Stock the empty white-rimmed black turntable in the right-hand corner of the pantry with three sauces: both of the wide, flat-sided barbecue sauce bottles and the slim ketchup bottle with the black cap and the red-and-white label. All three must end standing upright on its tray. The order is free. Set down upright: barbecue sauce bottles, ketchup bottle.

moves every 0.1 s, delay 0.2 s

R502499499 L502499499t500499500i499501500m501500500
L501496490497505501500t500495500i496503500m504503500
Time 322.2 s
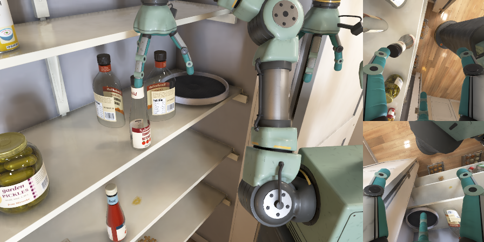C531 R589562423500600500400500490142t500418647i571541647m429541647e653530409 L489560406500600500600500510142t500582647i571459647m429459647e553529397

L499493477493513502500i496502500m504503500
L499492460487520501500t500495500i496502500m504502500
L499495445482524498500t500496500i496502500m504502500e501488478
L500502435477526492500i496502500m504502500e498489479
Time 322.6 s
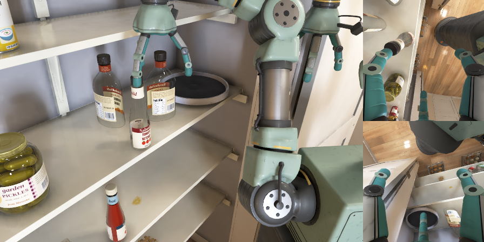C531 R589562423500600500400500490142t500418647i571541647m429541647e653530408 L488559402498600494600502500137t500577647i566462647m434462647e553528395

L501510430472526486500t500498500e494495491
R501499498 L502516428469526479500t500498501i495503501m505503501e488501502
L504520428468525472500t500486503i480512503m520511503e484507514
L507520429469523465500t500496501i494504501m506504501e478510518
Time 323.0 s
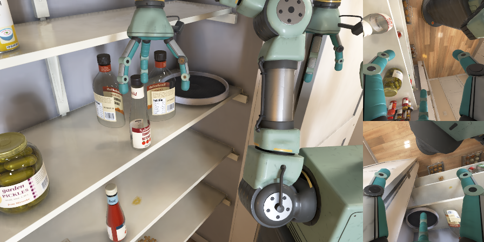C531 R589562422500600500400500490142t500418647i571541647m429541647e653530408 L488560383502596472597492477129t500573647i562464647m438464647e553525389

L510518429471520459500t500487501i484509501m516509501e473510516
L514515430475517454500t500507498i511493498m489493498e468508511
L516512431479513450500i512493498e463507506
L518508434484509447500t500509498e458508504
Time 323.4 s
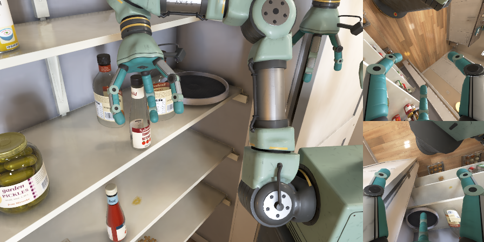C531 R589562423500600500400500490142t500418647i571541647m429541647e653530409 L490567358525574437575444465102t500563649i549472649m451472649e545527394

L519504438488505446500m494497498e454510503
L519500444493500445500i502499499e450514503
L520497449497495445500e447517503
L520495455502490446500e443521502
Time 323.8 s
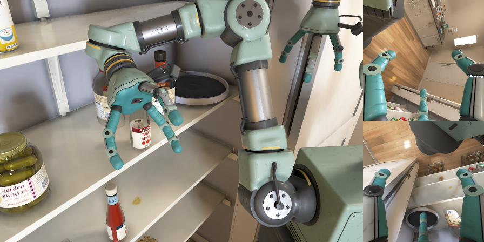C531 R589562422500600500400500490142t500418647i571541647m429541647e653530408 L495568338552540424530409473127t500572647i562464647m438464647e532529394

L520494460506485447500e440525501
L518493465509480449500e436531499
L515492469511475452500e432537496
L510492472513470455500e428545492
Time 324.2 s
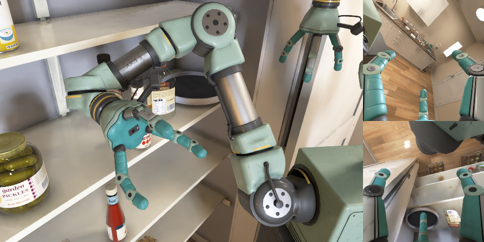C531 R589562423500600500400500490142t500418647i571541647m429541647e653530409 L501566326574504433479407471128t500572647i562464647m437464647e514536394

L506492475514466459500e426552486
L503494480512470468500e439546486
L502496487508480480500
hold
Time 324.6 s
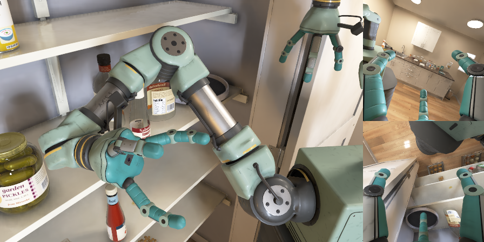C531 R589562423500600500400500490142t500418647i571541647m429541647e653530409 L503563319586476455455425452128t500572647i562464647m437464647e498546393

hold
hold
hold
hold
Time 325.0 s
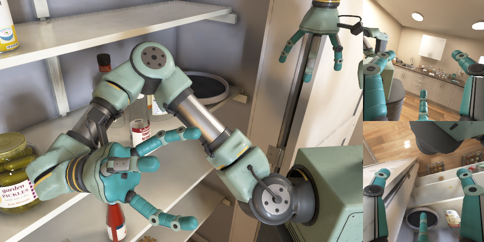C531 R589562423500600500400500490142t500418647i571541647m429541647e653530409 L503562317588467465452433443128t500572647i562464647m437464647e488553390

hold
hold
L501499497
L502498497
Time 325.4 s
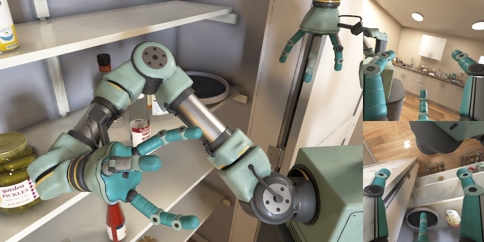C531 R589562423500600500400500490142t500418647i571541647m429541647e653530409 L503562317588467465452433443128t500572647i562464647m437464647e488553390

L503498497
hold
hold
hold
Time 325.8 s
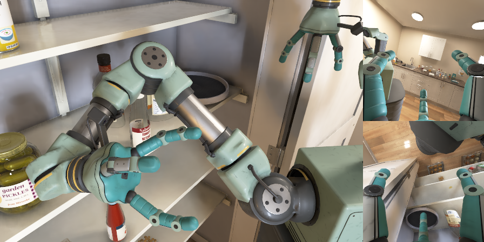C531 R589562423500600500400500490142t500418647i571541647m429541647e653530409 L503562317588467465452433443128t500572647i562464647m437464647e488553389

hold
L496496489502492496500
L491493480504483493500
L489491473506471488500
L491491470508464486500e446559451
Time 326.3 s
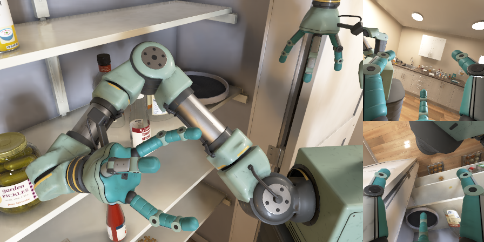C531 R589562423500600500400500490142t500418647i571541647m429541647e653530409 L503562317588467466453434442128t500572647i562464647m437464647e487553389

L497491471509458485500e449564442
L504491473510455487500
L510490477510453492500
L513490481509453497500
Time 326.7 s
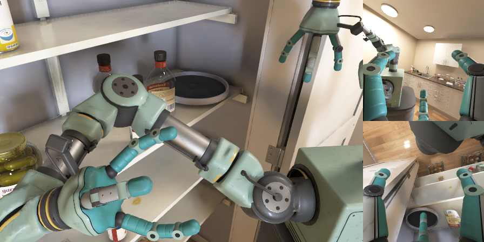C531 R589562423500600500400500490142t500418647i571541647m429541647e653530409 L499559309589454498471445422128t500572647i562464647m437464647e467574371

L514492487507456504500
L514493493504460510500
L513494501502467518500
L514493507499474524500
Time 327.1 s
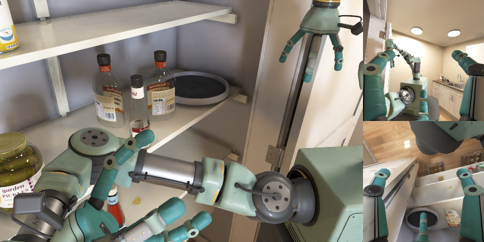C531 R589562423500600500400500490142t500418647i571541647m429541647e653530409 L502557304579450536511453412128t500572647i562464647m437464647e459594349

L515491515497483530500
L516490520495491533500
L517488526492501535500
L518486531489508536500
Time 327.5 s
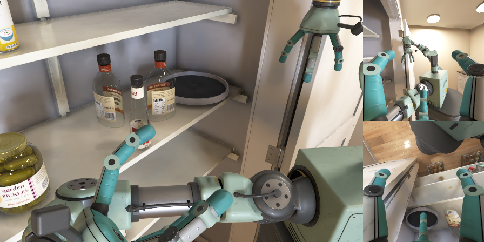C531 R589562423500600500400500490142t500418647i571541647m429541647e653530409 L505555307576470558546460420128t500572647i562464647m437464647e460605334

L518485536484516534500
L517485540480522530500
L516486544474526524500
L515487547469528518500
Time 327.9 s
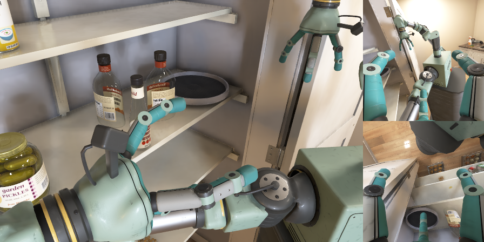C531 R589562423500600500400500490142t500418647i571541647m429541647e653530409 L511553317584507553553470421128t500572647i562464647m437464647e462604325

L515487550463526510500
L514488551458524504500e503473501
L512489553456518498500e502477504
L510491555456512493500e501481506
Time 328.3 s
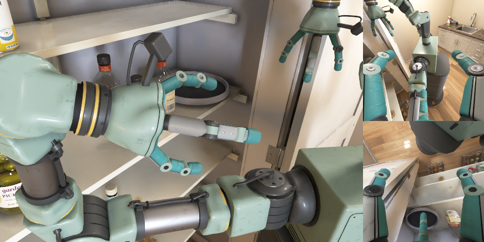C531 R589562423500600500400500490142t500418647i571541647m429541647e653530409 L516550331590538520538453420128t500572647i562464647m437464647e463596324

L507494557459505490500e500488507
L504498559463499488500e499493507
L499503559470492487500e499500503
L495506557477485487500e501505494
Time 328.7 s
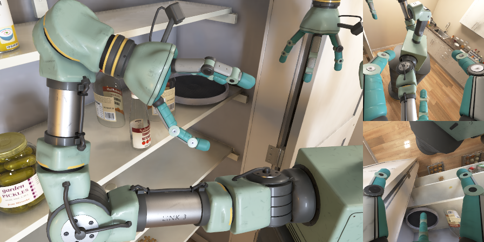C531 R589562423500600500400500490142t500418647i571541647m429541647e653530409 L519548347593535490525420446128t500572647i562464647m437464647e464590325

L489511553486477487500e506508479
L483515547493471488500e513508463
L474522539500465490500e522509446
L466528532505461491500e529511438
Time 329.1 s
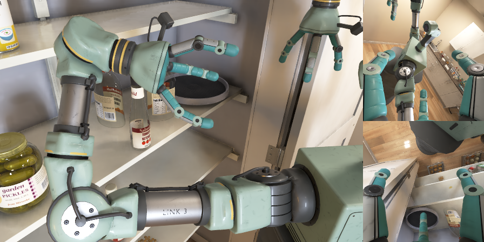C531 R589562423500600500400500490142t500418647i571541647m429541647e653530409 L518550365598521498519406471128t500572647i562464647m437464647e465592320

L456534525510457493500e535517434
L449540520512456495500e538523437
L443545518514457497500e537528445
L440549518514459498500
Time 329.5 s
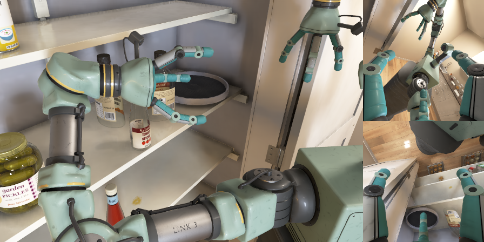C531 R589562423500600500400500490142t500418647i571541647m429541647e653530409 L509556376594511532520405475128t500572647i562464647m437464647e471594306

L440551520513461500500
L443553523511464501500
L450556528507467503500
L458559532504471504500
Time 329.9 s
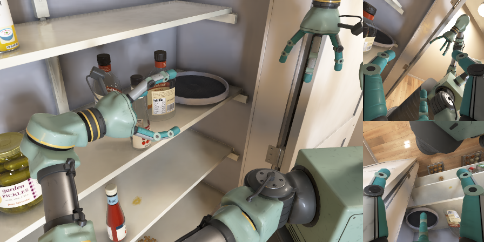C531 R589562423500600500400500490142t500418647i571541647m429541647e653530409 L488572385568499573529409471128t500572647i562464647m437464647e483606288

L471558531501474505500
L482555527500477506500
L494548519499480506500
L502539512498484505500
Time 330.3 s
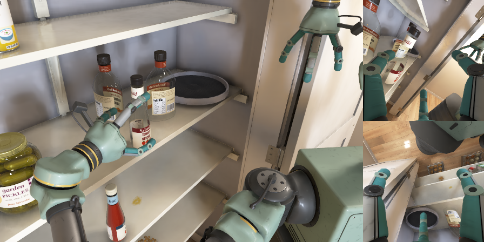C531 R589562423500600500400500490142t500418647i571541647m429541647e653530409 L475590396543496590540411477128t500572647i562464647m437464647e486614285

L505525506
L504513502499494502500
hold
hold
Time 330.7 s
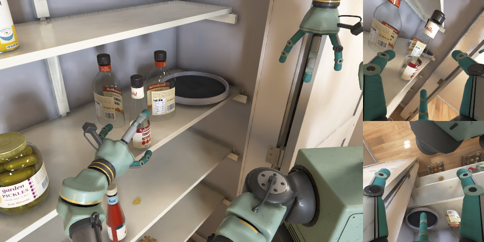C531 R589562423500600500400500490142t500418647i571541647m429541647e653530409 L474602400528499596547413486128t500572647i562464647m437464647e490617282

hold
hold
hold
hold
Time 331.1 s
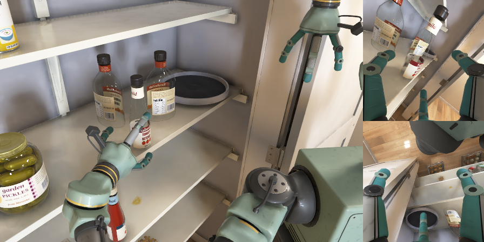C531 R589562423500600500400500490142t500418647i571541647m429541647e653530409 L474603400526499597548413486128t500572647i562464647m437464647e490617282

L503497499
L503497500
L503497500
hold
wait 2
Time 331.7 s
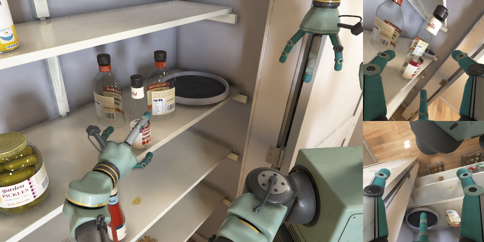C531 R589562423500600500400500490142t500418647i571541647m429541647e653530409 L474603400526499597548413486128t500572647i562464647m437464647e490617282

L503498507t500492500i494503500m506503500
L505498516t500491500i496502500m504502500
L506497529t500490501i488507502m512507502
L507497537t500502500i498501500m503502500
L507497540t500502500i497502500m503502500
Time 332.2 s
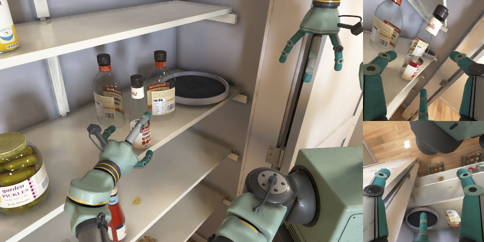C531 R589562423500600500400500490142t500418647i571541647m429541647e653530409 L475603403526499597548413486117t500564647i558466647m442466647e487616284

L506498538t500501499i499501499m502501499
L506498531t500497499i498502499
L505498523500500500500t500495500
L504498514t500487501i485509500m515509500
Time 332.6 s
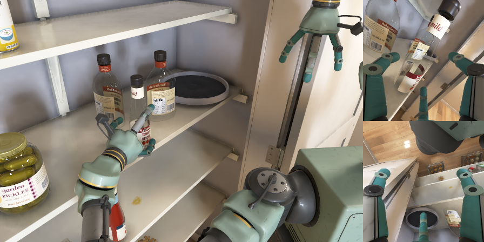C531 R589562423500600500400500490142t500418647i571541647m429541647e653530409 L477603415526500596548413486108t500564647i553469647m447469647e479613292

Lt500498500i499500500m500501500
Li503498500m497498500
hold
Li503498500
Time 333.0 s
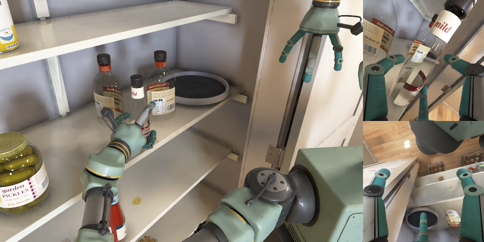C531 R589562423500600500400500490142t500418647i571541647m429541647e653530408 L478602420527500596548413486094t500557647i547473647m453473647e477612295

hold
Lt500494500i496502500m503502500
Lt500486500i490506500m510506500
Li490506500
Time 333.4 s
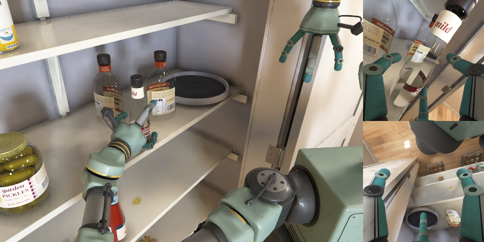C531 R589562423500600500400500490142t500418647i571541647m429541647e653530409 L478603420526500596548413487102t500559647i551471647m449470647e477612295

Li490506500m510506500
Li490506500m510506500
Lt500493500i490506500m510506500
Lt500499500i498501500m501500500
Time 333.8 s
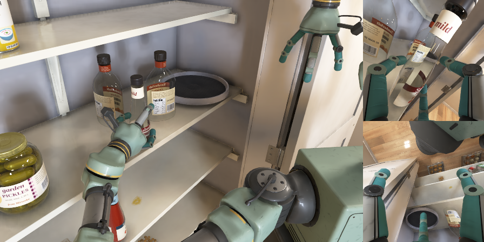C531 R589562423500600500400500490142t500418647i571541647m429541647e653530409 L478603420526500596548413487076t500546647i540477647m460477647e477612295

Lt500497500i495502499m505501499
Lt500495499i491504498m509503498
Lt500493498i489505497m511505497
Lt500495499m510504498
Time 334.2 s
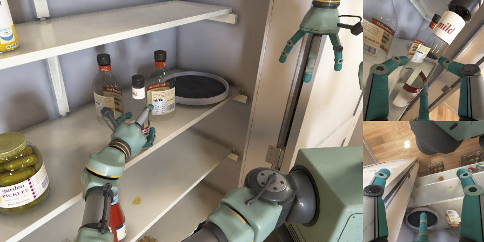C531 R589562423500600500400500490142t500418647i571541647m429541647e653530409 L478602420526500596548413487069t500542646i538480647m462480647e477612295

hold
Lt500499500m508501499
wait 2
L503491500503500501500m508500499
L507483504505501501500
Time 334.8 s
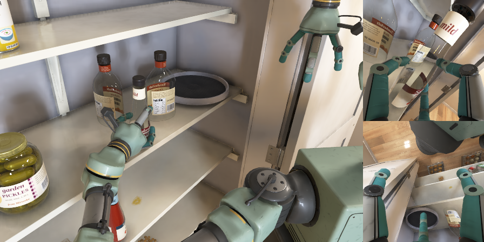C531 R589562423500600500400500490142t500418647i571541647m429541647e653530409 L478603420526500596548413487064t500538646i537481646m464483646e477612295

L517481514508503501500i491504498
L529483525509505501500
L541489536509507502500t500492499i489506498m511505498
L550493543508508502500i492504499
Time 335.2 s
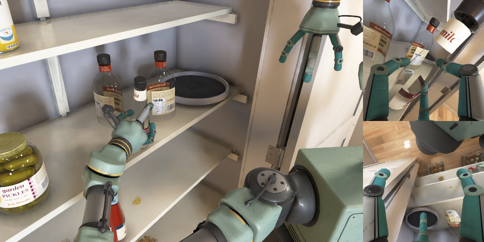C531 R589562423500600500400500490142t500418647i571541647m429541647e653530409 L480599422528495596548414481056t500537645i530483645m469482645e475615299

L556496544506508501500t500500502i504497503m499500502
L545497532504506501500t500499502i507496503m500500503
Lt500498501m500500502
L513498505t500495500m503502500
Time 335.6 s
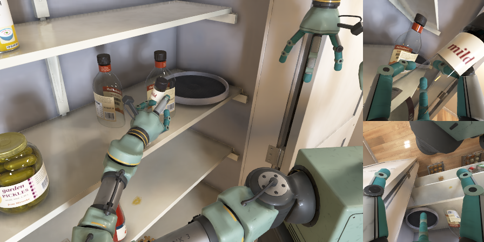C531 R589562423500600500400500490142t500418647i571541647m429541647e653530409 L493597433535488593548417472042t500532645i525486645m476486645e469616309

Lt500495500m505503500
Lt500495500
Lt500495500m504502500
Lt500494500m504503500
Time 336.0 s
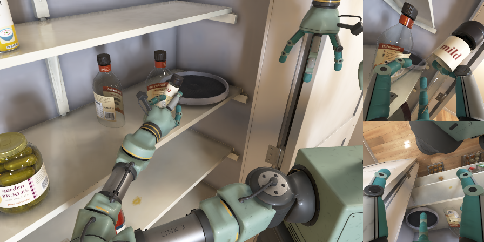C531 R589562423500600500400500490142t500418647i571541647m429541647e653530408 L500597437538487592548418469044t500528647i532482647m478487647e466615315

L501498500500500500500t500509500i497501500m491495500
R502499499 L500498499t500521499i505497500m482490500
L499498498499500499500t500533498i514491500m476486500
L496498497499500497500t500537496i525485499m475486500
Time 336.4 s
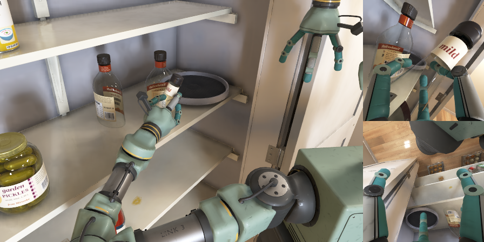C531 R589562423500600500400500490142t500418647i571541647m429541647e653530408 L500597438538487592548418469046t500530647i531482647m477487647e466615315

L492497496499500495500t500528498i526485499m476486500
L489497496498500494500t500516500i519489499m480488499
L487497495498500493500t500505502i509495500
L485497495498500493500
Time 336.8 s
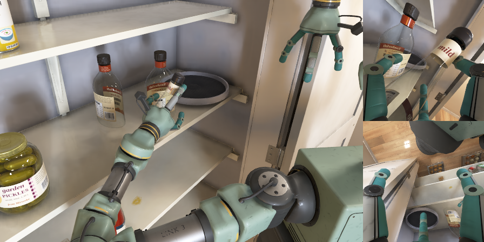C531 R589562423500600500400500490142t500418647i571541647m429541647e653530408 L498597437537487592545416470116t500571645i557467647m447469648e466616314

L485497495498500493500t500499501
L485497494497500493500
L485497494497500493500t500499500
L486497494497500493500
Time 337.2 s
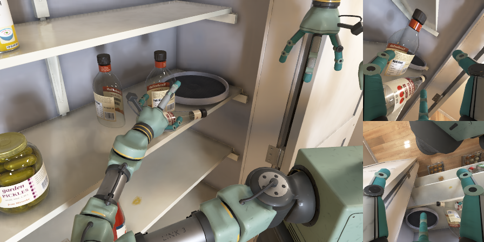C531 R589562423500600500400500490142t500418647i571541647m429541647e653530408 L493596436537487592539412472129t500573646i562464647m438464646e467617313

L488497495498500494500
L492497496
L495498497499500497500
L498498498
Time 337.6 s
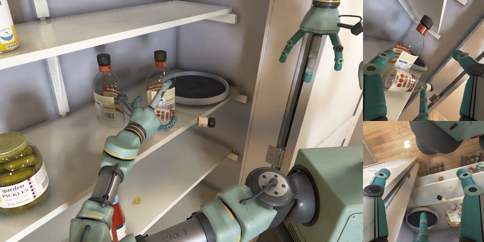C531 R589562423500600500400500490142t500418647i571541647m429541647e653530408 L488596435536487593532409475128t500572646i562464647m438464646e468617311

hold
hold
L512494494503505503500t500498500i499501500m502501500
L524491489506511506500t500495500i496502500m505503500
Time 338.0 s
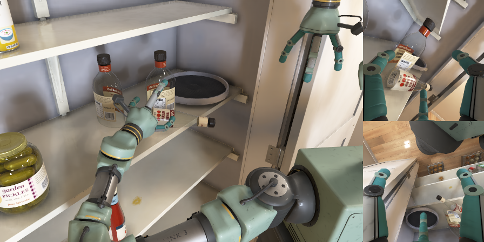C531 R589562423500600500400500490142t500418647i571541647m429541647e653530408 L487596435536487593530408476128t500572646i562464647m438464646e468616311

L534490487508517510500
L539491487508521512500t500496500i496502500m505503500
L540493491506523514500i496502500
L540495495504525515500t500498500i497502500
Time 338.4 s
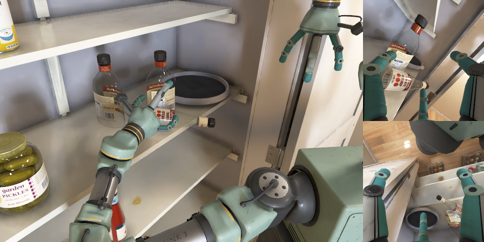C531 R589562423500600500400500490142t500418647i571541647m429541647e653530408 L493594432546485587533411467119t500567646i559466647m442466646e467620313

L538496500502525518500i500501500
L536497504501525520500t500498501i495503501m506503501
L533498508499524522500t500499500i499500500m500500501
L530500509497523524500t500498500i496502500m503502500
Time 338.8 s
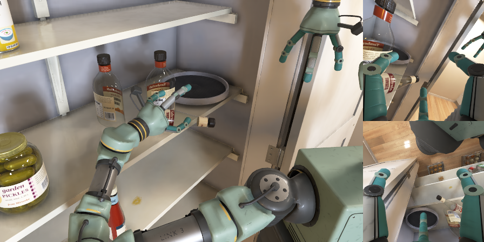C531 R589562423500600500400500490142t500418647i571541647m429541647e653530408 L506593430569490572536419454114t500565646i556468647m445468646e463618322

L527501509495521527500t500500499i501499500m498499500
L523501508493519529500
L520501507492516532500t500501500i502499500
L517502506491513533500
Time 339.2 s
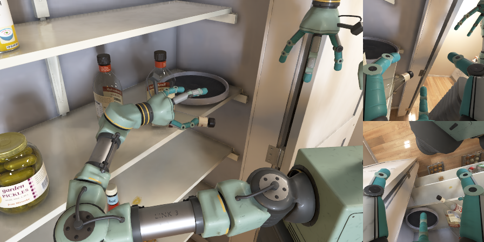C531 R589562423500600500400500490142t500418647i571541647m429541647e653530408 L515594432584512553544428446109t500564646i554469647m447469647e459610337

L514502505490509535500
L510502504490505536500
L506501504490502537500
L503501504491499538500e506466543
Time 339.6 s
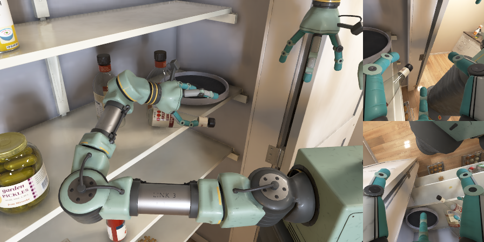C531 R589562423500600500400500490142t500418647i571541647m429541647e653530408 L520596433582541540557440444112t500564646i555468647m445468647e458604349

L500501505491496538500e509462541
L497502505491495538500
L494504507492494538500
L492506509492493537500
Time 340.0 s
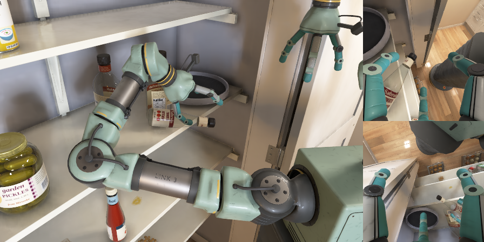C531 R589562423500600500400500490142t500418647i571541647m429541647e653530408 L520598435556576533578465448112t500564646i555468647m445468647e461591365

L490507511493493536500
L489508512494494534500
L488508512495495532500
L487508511495496529500
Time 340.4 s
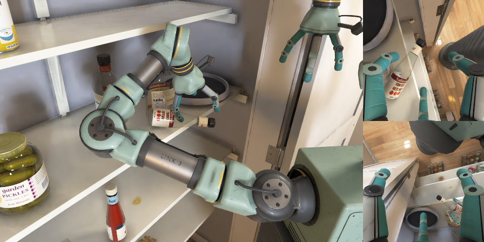C531 R589562423500600500400500490142t500418647i571541647m429541647e653530408 L516601438520593530589494456112t500564646i555468647m445468647e466580375

L488507510496497525500
L489506508496498520500
L493503505498499514500
L496501502
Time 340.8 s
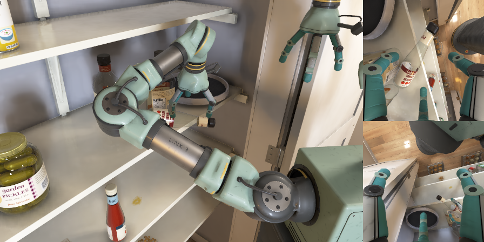C531 R589562423500600500400500490142t500418647i571541647m429541647e653530408 L511604442490596526589520459112t500564646i555468647m445468647e471572381

hold
hold
hold
hold
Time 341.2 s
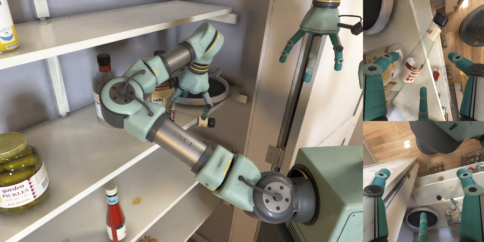C531 R589562423500600500400500490142t500418647i571541647m429541647e653530408 L509605443481595525587528459112t500564646i555468647m445468647e473570382

L502502500
L501506502500499500500
L499511503500498500500
L497516504
L496520505500498500500
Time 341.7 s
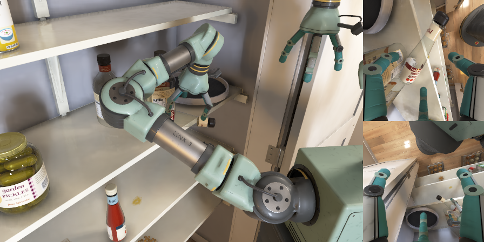C531 R589562423500600500400500490142t500418647i571541647m429541647e653530408 L509606443481595525587528460112t500564646i555468647m445468647e472571382

L495523506501498500500
L495524506
L495524506
L495522504
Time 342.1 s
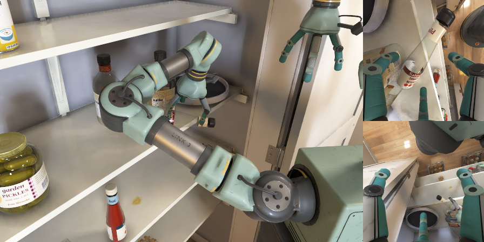C531 R589562423500600500400500490142t500418647i571541647m429541647e653530408 L507612445481595524588528462112t500564646i555468647m445468647e471575383

L496519503
L497514502
L498509502
hold
